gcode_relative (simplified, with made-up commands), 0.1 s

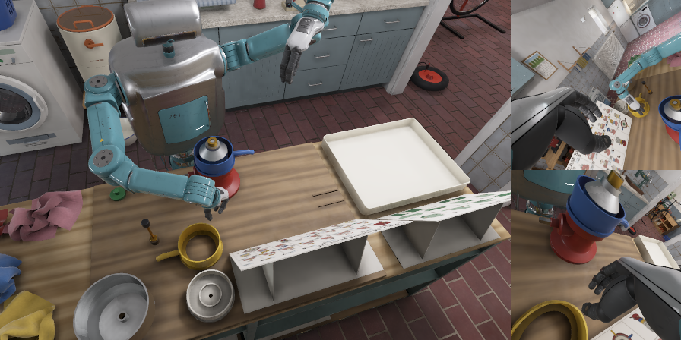R 563 -85 929, 9 -20 -97, -42 88 -22, 26, tips 15 26 124, 24 67 125, 7 67 125. L 497 201 1314, 10 -14 -98, -56 81 -18, 37, tips 15 -21 124, 24 -73 125, 7 -73 125. Base. Camera 1018 -246 1767, -51 35 -79, 52 85 4

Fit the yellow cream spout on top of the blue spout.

T1 G91 G1 X1.9 Y-3.8 Z-8.0 A0.0 B0.0 C0.0 S26.3
T2 G91 G1 X0.0 Y0.0 Z0.0 A0.0 B0.0 C0.0 S36.3
